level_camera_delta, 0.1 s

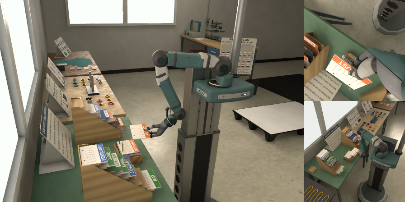R -16 777 1381, -99 8 -9, 7 99 12, 0, tips 15 40 124, 21 54 125, 5 54 125. Base. Camera 1750, 1 38 92, 100 -2 0

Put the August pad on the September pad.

R473492477501493491500t503519492i499490495m500495498 B500500500
